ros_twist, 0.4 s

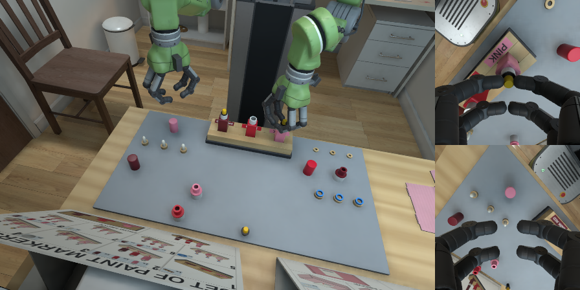R 426 -215 913, 0 0 -100, -72 70 0, 22, tips 19 -19 130, 18 19 130, -18 19 130, -18 -18 130. L 392 72 849, 5 -5 -100, 73 68 0, 10, tips 19 14 130, 18 -12 131, -18 -8 129, -18 9 129. Base. Camera 913 -11 1326, -65 -11 -76, -21 98 4

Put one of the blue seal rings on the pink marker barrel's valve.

right_twist: {linear: {x: 0.000, y: 0.000, z: 0.000}, angular: {x: 0.00, y: 0.00, z: 0.00}}
right_gripper: {position: 0.022}
right_thumb: {thumb_x: 0.000, thumb_y: 0.000, thumb_z: 0.000}
right_index: {index_x: 0.000, index_y: 0.000, index_z: 0.000}
right_middle: {middle_x: 0.000, middle_y: 0.000, middle_z: 0.000}
right_ring: {ring_x: 0.000, ring_y: 0.000, ring_z: 0.000}
left_twist: {linear: {x: -0.001, y: 0.001, z: 0.018}, angular: {x: 0.00, y: 0.00, z: 0.00}}
left_gripper: {position: 0.018}
left_thumb: {thumb_x: 0.000, thumb_y: 0.013, thumb_z: 0.000}
left_index: {index_x: 0.000, index_y: -0.014, index_z: 0.001}
left_middle: {middle_x: 0.000, middle_y: -0.015, middle_z: 0.001}
left_ring: {ring_x: 0.000, ring_y: 0.015, ring_z: 0.001}
cmd_vel: {linear: {x: 0.000, y: 0.000}, angular: {z: 0.000}}
